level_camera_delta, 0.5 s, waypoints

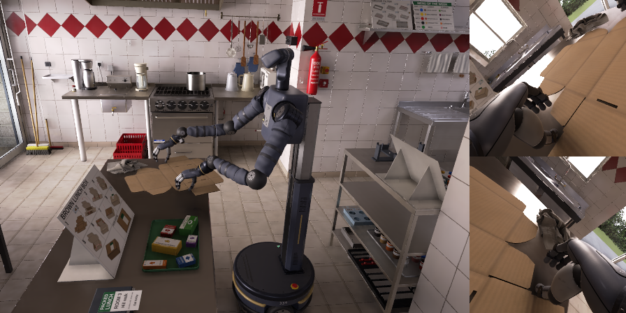R -441 835 1939, -19 98 -7, -92 -21 -34, 42, tips 15 18 124, 21 75 125, 4 75 125, -12 76 122, -27 78 109. L -244 836 1584, -30 95 -1, 95 30 3, 43, tips 11 -17 124, 21 -75 125, 4 -76 125, -12 -76 122, -27 -78 109. Base. Camera 1740, 1 38 93, 100 -3 0

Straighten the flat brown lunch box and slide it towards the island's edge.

R523507494500500500499t500500500i500500500m500500500r500500499l500500499 L501504497500500500502t507502501i500501500m500500500r500500500l500499500 B500500500
